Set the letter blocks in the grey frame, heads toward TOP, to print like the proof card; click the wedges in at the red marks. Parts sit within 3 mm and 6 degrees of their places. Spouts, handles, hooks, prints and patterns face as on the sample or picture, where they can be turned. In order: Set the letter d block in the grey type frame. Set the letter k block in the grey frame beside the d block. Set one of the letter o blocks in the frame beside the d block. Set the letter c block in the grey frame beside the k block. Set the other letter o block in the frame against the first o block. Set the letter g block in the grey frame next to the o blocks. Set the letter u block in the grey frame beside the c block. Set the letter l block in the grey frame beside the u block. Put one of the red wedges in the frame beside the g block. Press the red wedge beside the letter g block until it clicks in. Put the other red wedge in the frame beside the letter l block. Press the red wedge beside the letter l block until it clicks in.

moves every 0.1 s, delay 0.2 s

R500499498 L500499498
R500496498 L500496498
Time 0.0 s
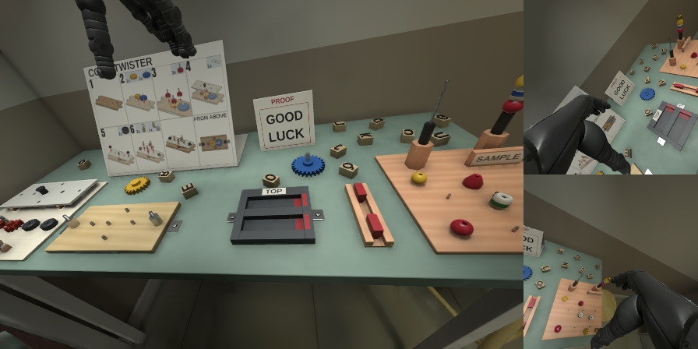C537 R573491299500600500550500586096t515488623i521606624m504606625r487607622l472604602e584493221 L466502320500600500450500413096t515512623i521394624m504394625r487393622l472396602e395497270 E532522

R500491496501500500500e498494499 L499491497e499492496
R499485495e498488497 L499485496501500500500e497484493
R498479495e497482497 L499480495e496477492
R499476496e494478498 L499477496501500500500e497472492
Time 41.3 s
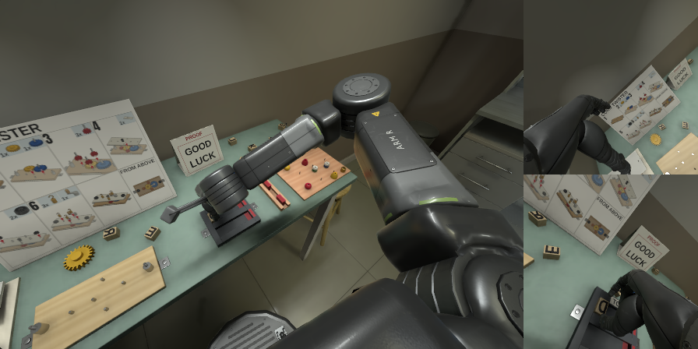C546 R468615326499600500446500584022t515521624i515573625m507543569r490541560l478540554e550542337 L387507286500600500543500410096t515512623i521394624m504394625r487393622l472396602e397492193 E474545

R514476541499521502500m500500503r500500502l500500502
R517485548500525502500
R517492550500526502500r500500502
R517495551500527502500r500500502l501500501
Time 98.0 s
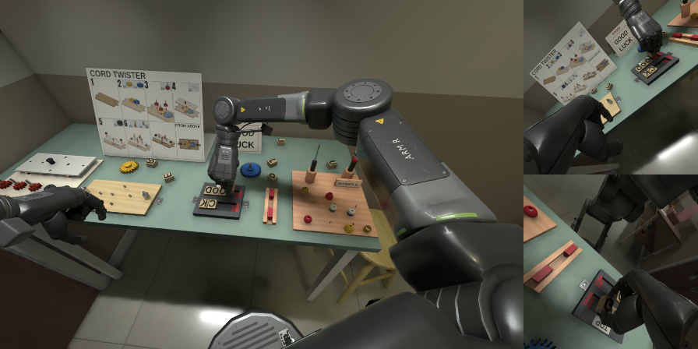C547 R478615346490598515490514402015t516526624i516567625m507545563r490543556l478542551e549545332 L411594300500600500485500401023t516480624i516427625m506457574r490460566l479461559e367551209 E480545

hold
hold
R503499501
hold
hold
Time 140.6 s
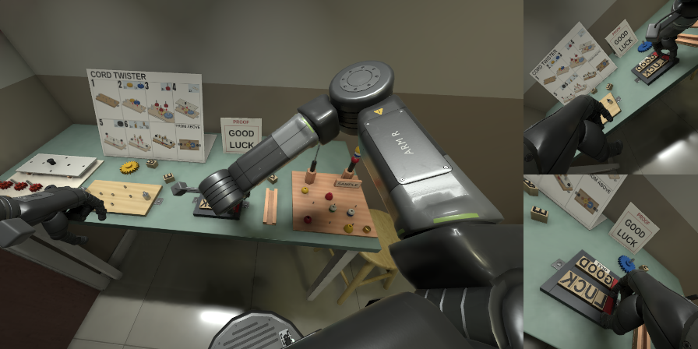C546 R481623334498600499509501600019t515524624i514571625m506545563r490543556l478542551e546538331 L411595300500600500485500401023t516480624i516427625m506457574r490460566l479461559e367551209 E480545

Ri500499500m500500506r500500504l500500504
Rm500500505r500500504l500499503
Rm500500502r500500502l500500502
R502498500t500501500m500500502r500500502
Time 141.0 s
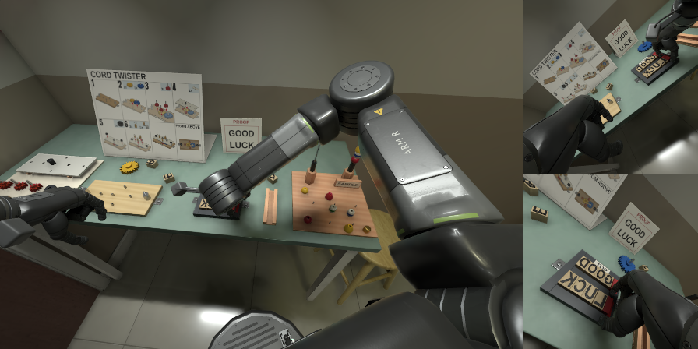C546 R481623334498600499509501600025t515519624i514574625m506544571r490541562l479540556e546538331 L411595300500600500485500401023t516480624i516427625m506457574r490460566l479461559e367551209 E480545

R502497500m500500502l500500502
R501495500r500499502
R501492499
R501489499
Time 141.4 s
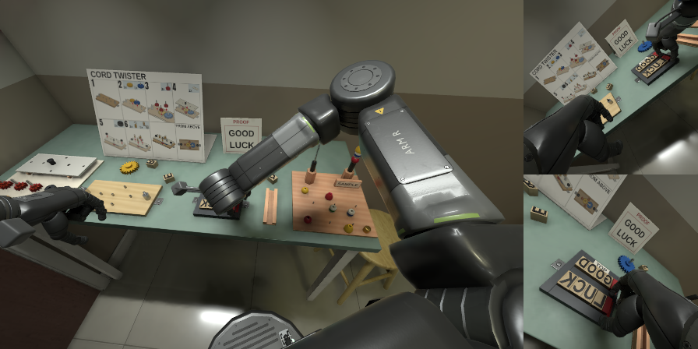C546 R481622334498600499509501600024t515520624i515574625m506544574r490541564l478540558e546538331 L411595300500600500485500401023t516480624i516427625m506457574r490460566l479461559e366551209 E480545

R501487500l501499501
R501490500
hold
R501498500
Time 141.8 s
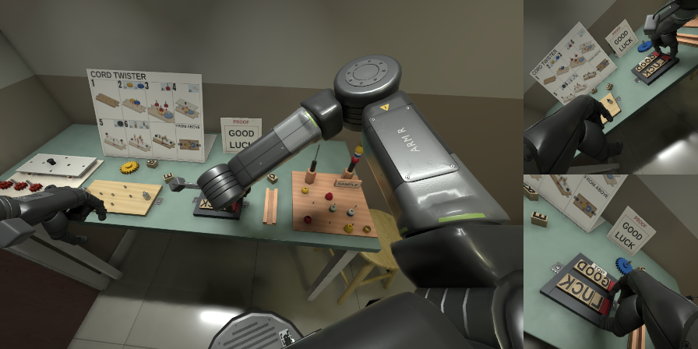C546 R481618334498600500509501600024t515520624i515574625m506544574r490540566l479539559e547535331 L411595300500600500485500401023t516480624i516427625m506457574r490460566l479461559e367551209 E480545

hold
hold
Rt500505500i500494500
R501500500t500511500i501488500
R501501500501500499500t500511500i501487500
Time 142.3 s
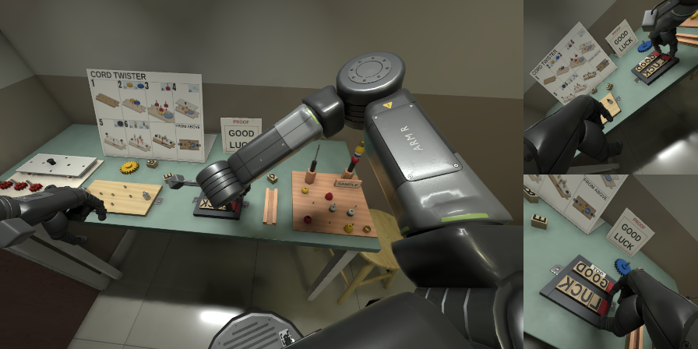C546 R481617334498600499509501600023t515521624i515573625m506544574r490540566l479539560e547535331 L411595300500600500485500401023t516480624i516427625m506457574r490460566l479461559e367551209 E480545

Rt500511500i500494500
R501501499t500503500i500494500
R501501500500501500500t500503500
Rt501503499i501495499
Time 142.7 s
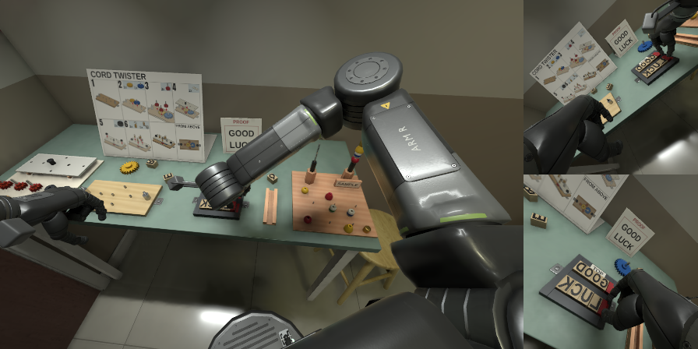C546 R481618334499600500509500600005t515533624i515562626m506544574r490540566l479539560e547535331 L411595300500600500485500401023t516480624i516427625m506457574r490460566l479461559e367551209 E480545

R501500500t501514496i502486495m500500498r500500498l500501498
Rt500501500i500498500m500499500r499500500l500501500
R501500499t500506498i501494498m500500499r500500499l500500499
R501502500500500499500t500496502i499506502m500500501r500500501l500500501
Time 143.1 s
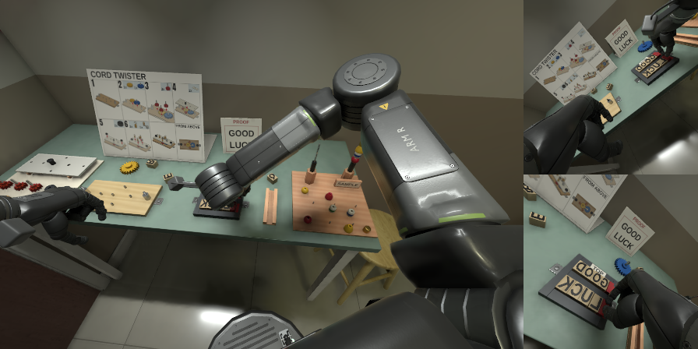C546 R481619334499600500509500600000t515540623i517552624m506544573r490540565l479539559e546536331 L411595300500600500485500401023t516480624i516427625m506457574r490460566l479461559e367551209 E480545

R501503500
R501504500
R502505499t500498500
R502507499
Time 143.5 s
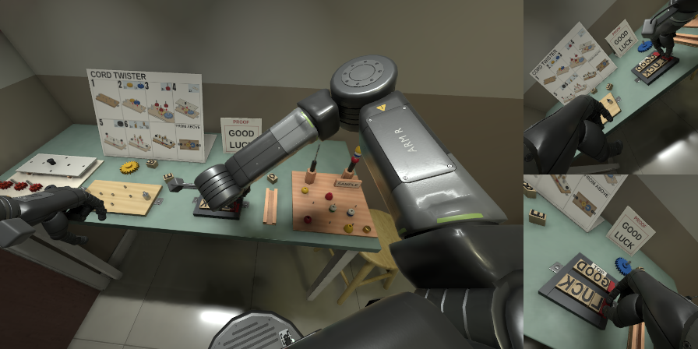C546 R481620334501600500509500600000t515536625i516558626m506544574r490540566l479539559e545536331 L411595300500600500485500401023t516480624i516427625m506457574r490460566l479461559e367551209 E480545

R502508499i500501500
R502510499
R503511499
hold
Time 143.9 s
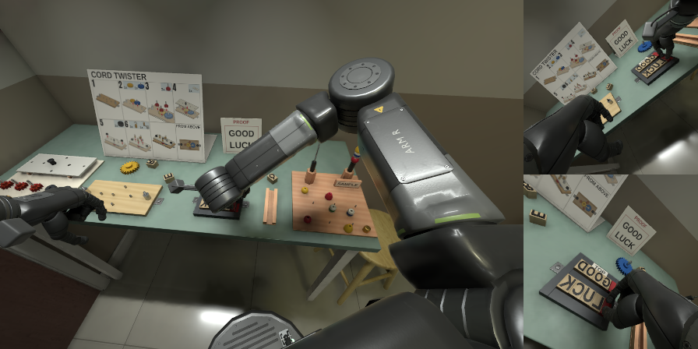C546 R480621335500600501509499600000t515535624i516558625m506544574r490540566l479539560e545537332 L411595300500600500485500401023t516480624i516427625m506457574r490460566l479461559e366551210 E480545

Ri500501500
Rt499499501
hold
Rt500502499i500497499
R503507499t501508497i502491497m500500497r500500498l500500498
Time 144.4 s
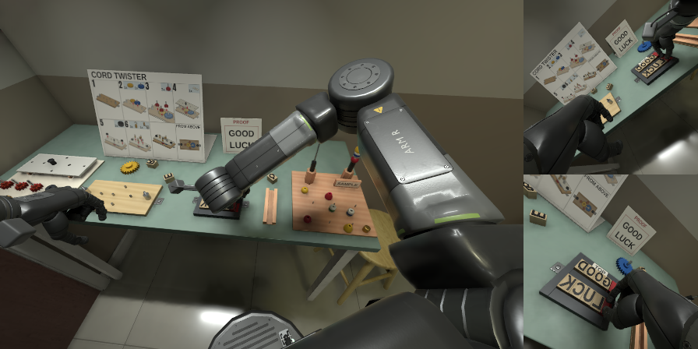C546 R480621335500600501509499600000t515536624i516558625m506544574r490540566l479539560e545537332 L411595300500600500485500401023t516480624i516427625m506457574r490460566l479461559e366551210 E480545

R503502499t501513496i502487496r500500497l501500497
R503496500t501514495i502486495m500500497e501493499
R502489500500500500500t501513495i502488495m500500497r500500497l501501497
R501487499t500494502i499507502m500500502r500500502l500500502
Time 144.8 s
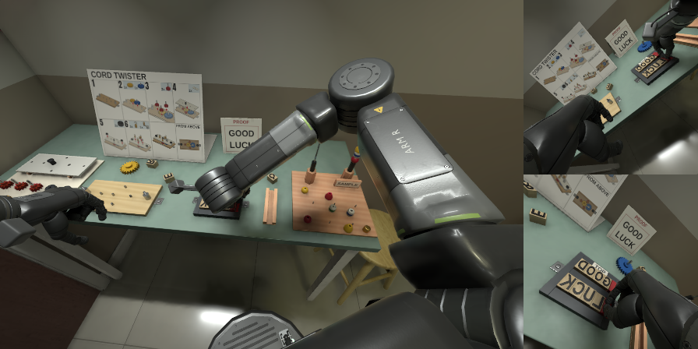C546 R481621334500600500509500600000t516541622i517552623m506544571r490540564l479539557e545536331 L411595300500600500485500401023t516480624i516427625m506457574r490460566l479461559e367551209 E480545

R501489499m500500502r500500502l500500502
R502493499r500500503
R501496500m500500502r500500502l500500502
R501498500
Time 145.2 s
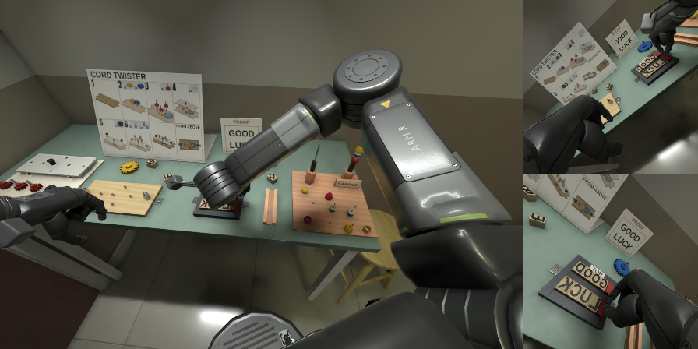C546 R481617334500600500509500600000t515537624i516557625m507544572r490540565l479539558e546533331 L411595300500600500485500401023t516480624i516427625m506457574r490460566l479461559e366551209 E480545

hold
hold
R506488501t500494500i499506500
R513477502t500488500i499511500
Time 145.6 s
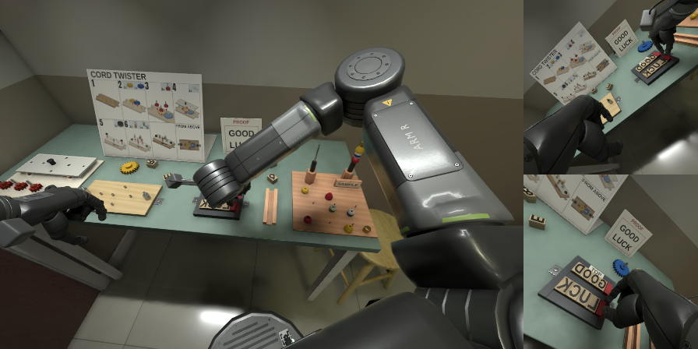C546 R481616334500600500509500600001t515535624i516558625m507544574r490540566l479539560e546533330 L411595300500600500485500401023t516480624i516427625m506457574r490460566l479461559e367551209 E480545

R527475505t500484500i499516500
R540478508t500482500i500518500
R546478509t500484500i500516500
R546476509
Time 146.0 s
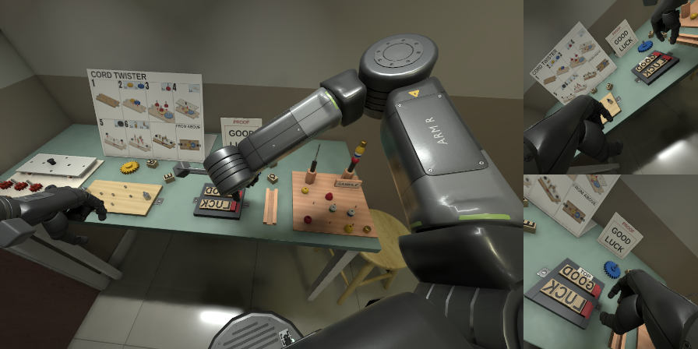C546 R491607336500600501510499600025t515520624i515574625m507544574r490540566l479539560e560527329 L411595300500600500485500401023t516480624i516427625m506457574r490460566l479461559e367551209 E480545

R544475509
R539475508
R532479506e539494482
R523485504e527497486
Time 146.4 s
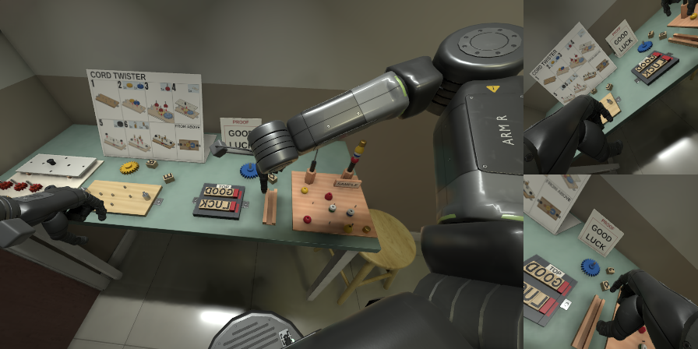C546 R509596340500600500509500600040t515509624i515584625m507544574r490540566l479539560e582524322 L411595300500600500485500401023t516480624i516427625m506457574r490460566l479461559e366551209 E480545

R512492502e514498492
hold
hold
hold
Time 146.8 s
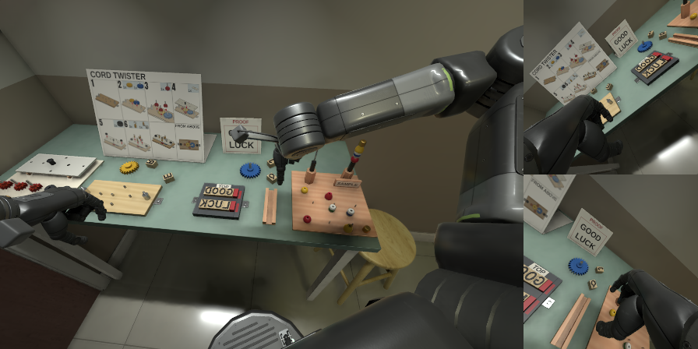C546 R515592341500600500509500600040t515509624i515584625m507544574r490540566l479539560e590523318 L411594300500600500485500401023t516480624i516427625m506457574r490460566l479461559e366551209 E480545

hold
R501499500
R495503499t500506500i500494500
R485510497i500490500
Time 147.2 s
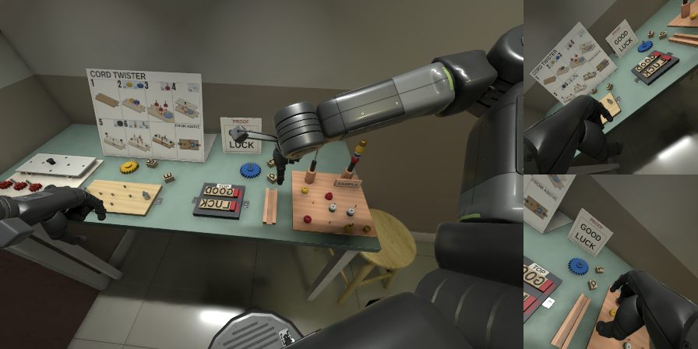C546 R515592341500600500509500600040t515509624i515584625m507544574r490540566l479539560e590523318 L411594300500600500485500401023t516480624i516427625m506457574r490460566l479461559e366551209 E480545

R474518494t500506500i500495500
R464523493t500504500i500495500
R457525491t500503500
R455523490t500503500
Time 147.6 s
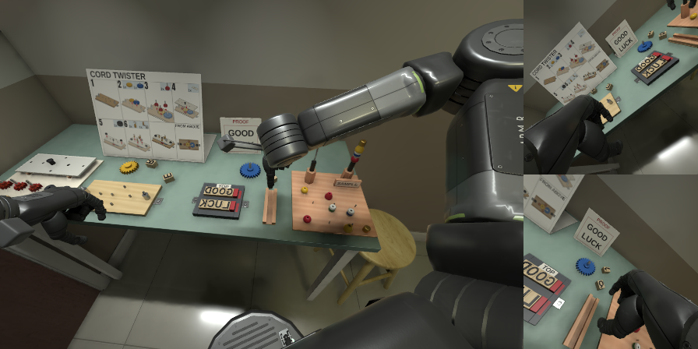C546 R505599339500600500509500600030t515516624i515577625m507544574r490540566l479539560e576524324 L411594300500600500485500401023t516480624i516427625m506457574r490460566l479461559e366551209 E480545

R456522490i500497500e446509511
R459522491t500513498i501487498m500500498r500500498l500500498
R468522492t500502500i500497500m499500500r499500500l500499500
R484521495i500503500m500500501
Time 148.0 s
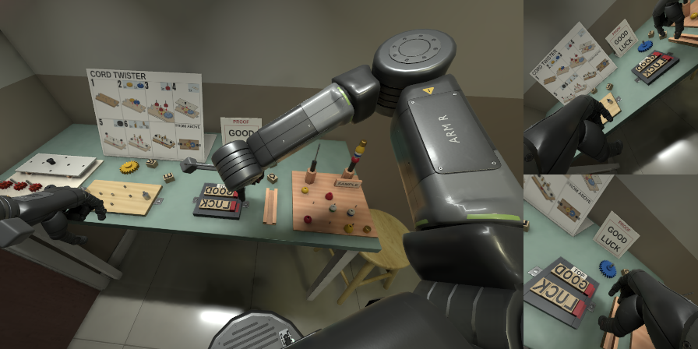C546 R486610335501600500510500600022t515521624i515571625m507544574r490540566l479539559e553529330 L411595300500600500485500401023t516480624i516427625m506457574r490460566l479461559e367551209 E480545

R496516498r500500501l500500501
R500509500499500501500
hold
hold
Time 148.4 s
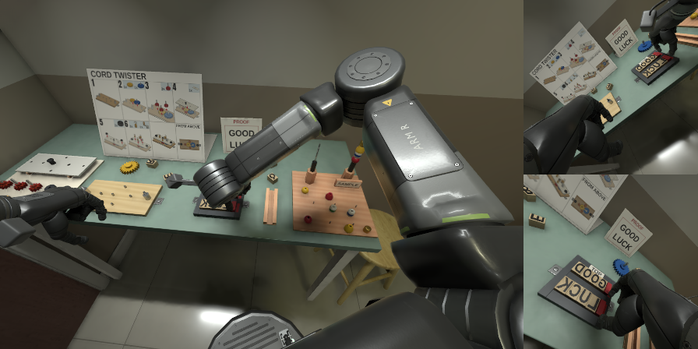C546 R481617334500600500510500600023t515520624i515573625m507544574r490540566l478539560e546534331 L411595300500600500485500401023t516480624i516427625m506457574r490460566l479461559e367551209 E480545

R501499499
hold
hold
R501500499t500506500i500495500
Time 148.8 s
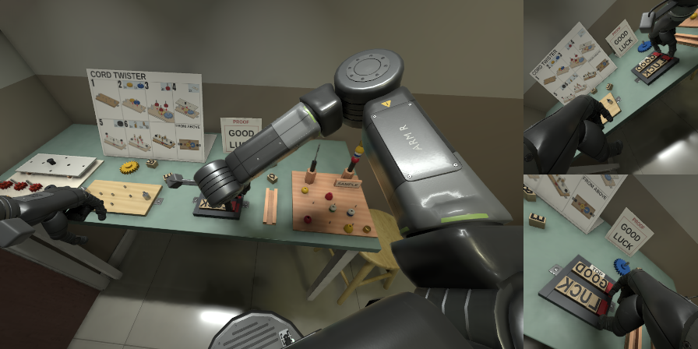C546 R481617334500600500510500600024t515520624i515574625m507544575r490540566l478539560e546534331 L411595300500600500485500401023t516480624i516427625m506457574r490460566l479461559e367551209 E480545

R501501499t500512500i500490500
Rt500513500i500489500
R501501500t500510500i500489500
R501501499501499500500t501509497i501491497m500500499r500500499l501500499
R502501499t500501500i500499500m499500500r499500500l501500500
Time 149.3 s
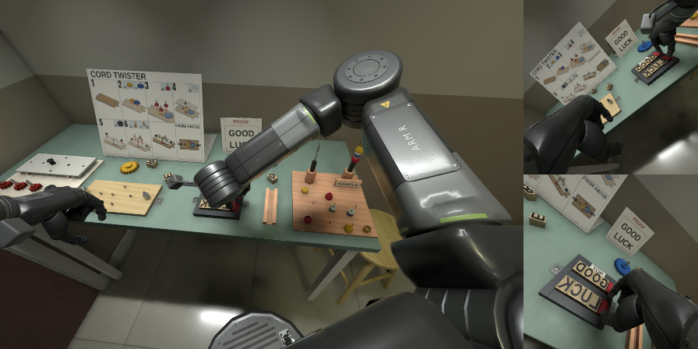C546 R481618334500600500510500600007t515532625i515564625m507544575r490540566l478539560e546534331 L411595300500600500485500401023t516480624i516427625m506457574r490460566l479461559e366551209 E480545

Rt500503499i501496499r499500500
R502501500t501516494i503484494m500500498r500501498l500500498
R501501499t500499501i500500501m501500500r501500500l500499500
R501501499t501507498i501495498m500500499r500500499l500500499
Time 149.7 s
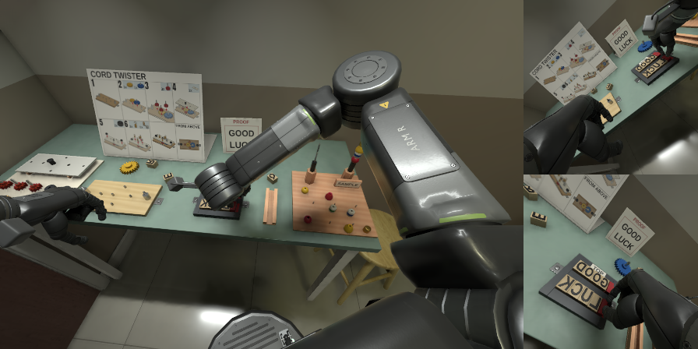C546 R481618334500600500509500600000t515537623i516557624m506544574r490540566l479539560e546535331 L411595300500600500485500401023t516480624i516427625m506457574r490460566l479461559e367551209 E480545

R501501500t499494502i498506502m500500501r500500501l500500501
R501503500
R501505500i499505502r500500501
R501506499
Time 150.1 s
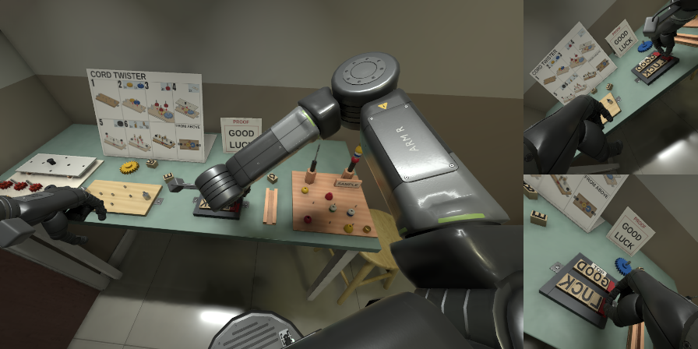C546 R481619334500600500509500600000t515539623i516555624m506544574r490540565l479539559e546535331 L411595300500600500485500401023t516480624i516427625m506457574r490460566l479461559e367551209 E480545

R501506499
R502508499
R503510499t500499501
R503511500
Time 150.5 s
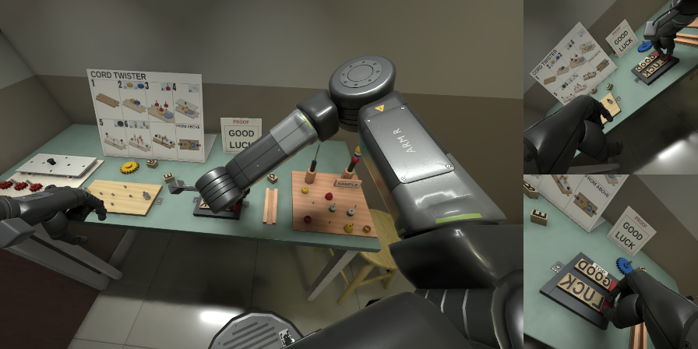C546 R480621334499600501509499600000t515536624i516558625m506544574r490540566l478539559e545536331 L411595300500600500485500401023t516480624i516427625m506457574r490460566l479461559e366551209 E480545

R503512500
Ri499502501
hold
Rt501499500i499503501
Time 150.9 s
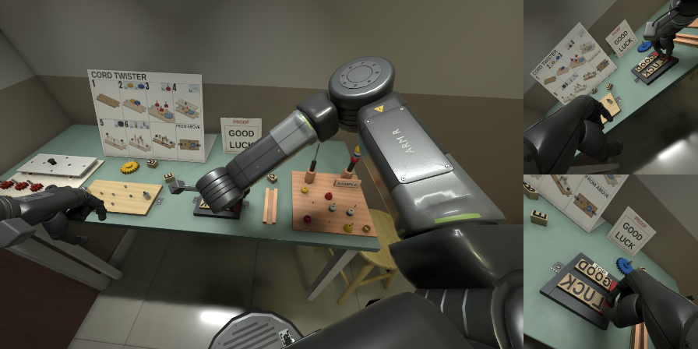C546 R480621335499600502509499600000t515535625i516557625m506544574r490540566l478539559e545537332 L411595300500600500485500401023t516480624i516427625m506457574r490460566l479461559e366551210 E480545

hold
R503513499
R503514499i499504501
hold
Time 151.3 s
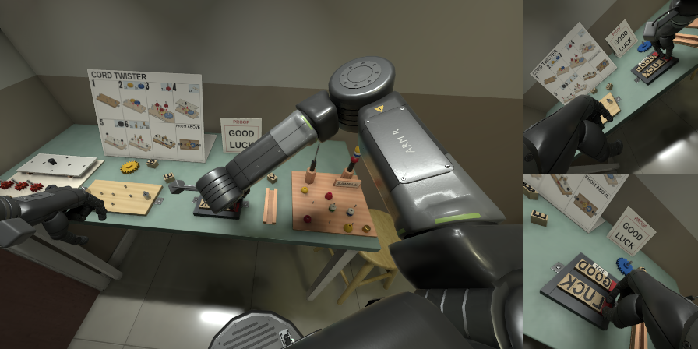C546 R480621335499600502509499600000t515535624i516557625m506544574r490540566l478539559e545537332 L411595300500600500485500401023t516480624i516427625m506457574r490460566l479461559e366551210 E480545

hold
R503509499
R503504500i499504501
R503497500t502498501
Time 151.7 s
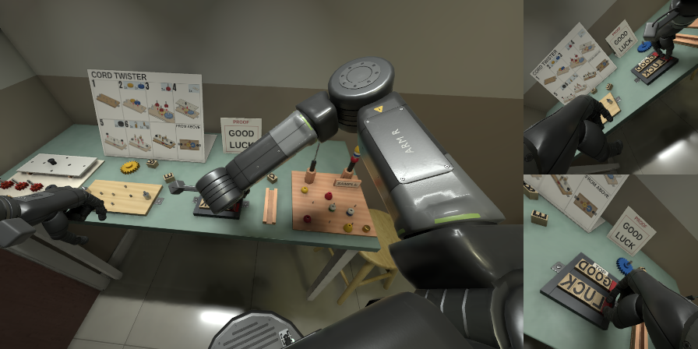C546 R480621335499600502509499600000t515536624i516558625m506544574r490540566l478539559e545537332 L411595300500600500485500401023t516480624i516427625m506457574r490460566l479461559e366551210 E480545

R503490499
R502487499t500499501i499502501
R501489499t499501500i500498500
R501493499
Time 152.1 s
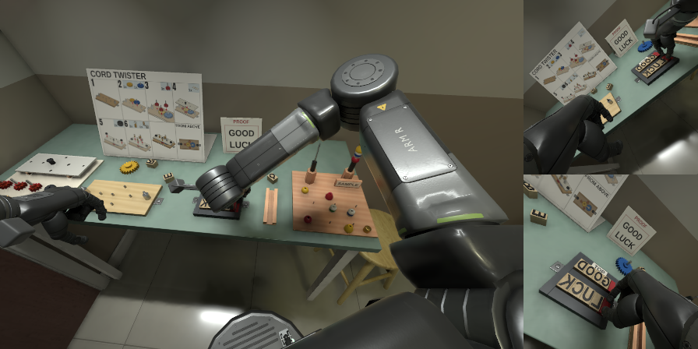C547 R481618334500600500509500600003t516534625i515561626m506544574r490540566l478539559e546534330 L411595300500600500485500401023t516480624i516427625m506457574r490460566l479461559e367551209 E480545

R501496500
R501498500i500499499
Ri500499499
hold
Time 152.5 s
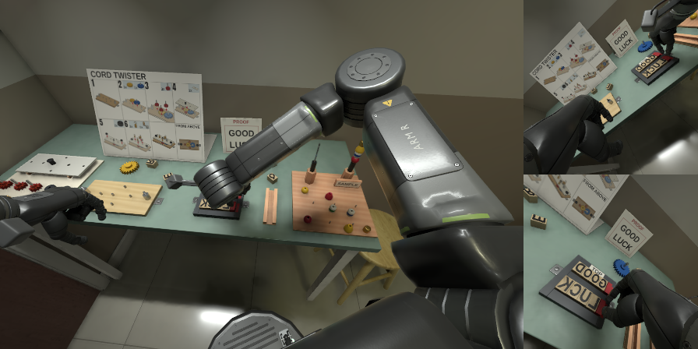C546 R481616334500600500509500600002t515535625i516559626m506544574r490540566l478539559e547533331 L411595300500600500485500401023t516480624i516427625m506457574r490460566l479461559e367551209 E480545

hold
R506488501t500497500i500503500
R513477502t500492500i499508500
R527475505t500486500i499514500
R540478508t500483500i499517500
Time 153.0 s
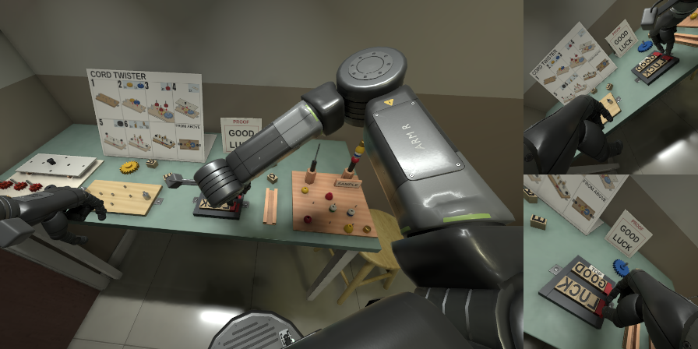C546 R482613334500600501509499600003t515534625i516559625m506544574r490540566l478539559e550530330 L411595300500600500485500401023t516480624i516427625m506457574r490460566l479461559e367551209 E480545

R546478510t500482499i500518500e552485490
R546477509t500487499i500513500
R544475508t500492500
R540475508
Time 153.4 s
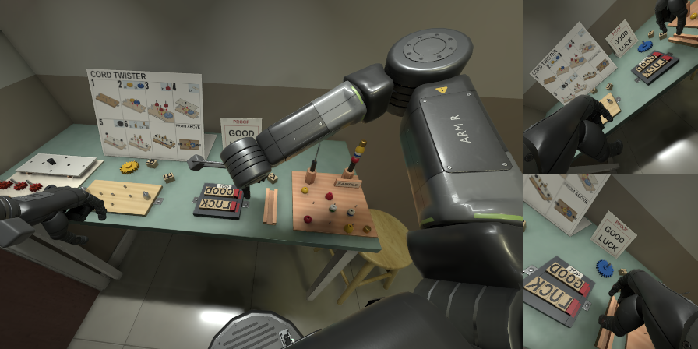C546 R498603338500600501509500600032t515515624i515580625m506544574r490540566l478539559e571524326 L411595300500600500485500401023t516480624i516427625m506457574r490460566l479461559e366551209 E480545

R532479506
R522485504
R512492503
R504497501
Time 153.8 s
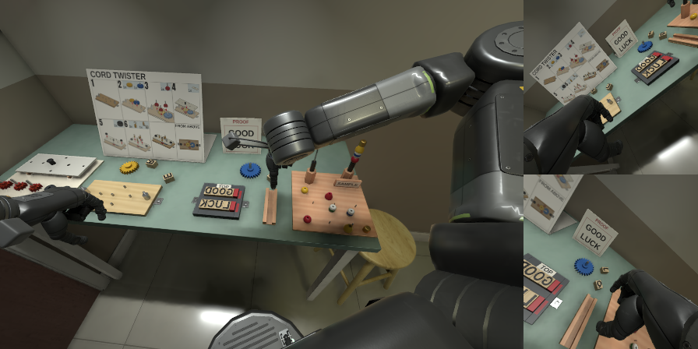C546 R513594341499600501509500600040t515509625i515584625m506544574r490540566l478539559e589523319 L411594300500600500485500401023t516480624i516427625m506457574r490460566l479461559e366551209 E480545

R500499500
hold
hold
hold
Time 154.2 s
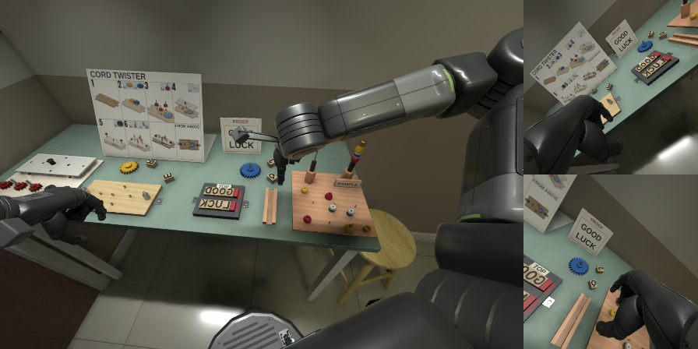C546 R515592341500600500509500600040t515509625i515584625m506544574r490540566l478539559e590523318 L411594300500600500485500401023t516480624i516427625m506457574r490460566l479461559e366551209 E480545

hold
hold
hold
hold
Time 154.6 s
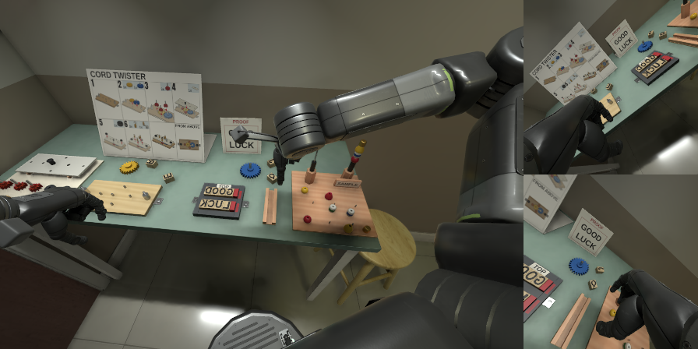C546 R515592341500600500509500600040t515509625i515584625m506544574r490540566l478539559e590523318 L411594300500600500485500401023t516480624i516427625m506457574r490460566l479461559e366551209 E480545

hold
hold
hold
hold
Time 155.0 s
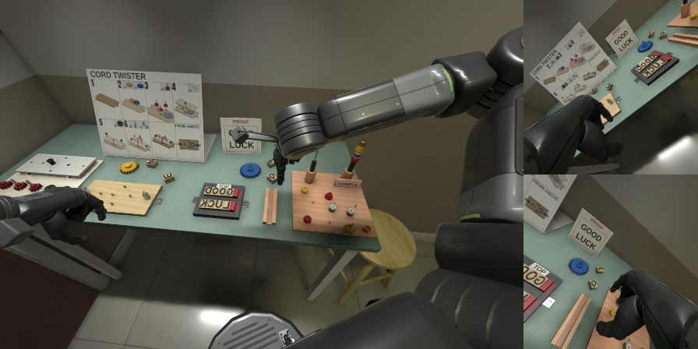C546 R515592341500600500509500600040t515509625i515584625m506544574r490540566l478539559e590523318 L411594300500600500485500401023t516480624i516427625m506457574r490460566l479461559e366551209 E480545

done
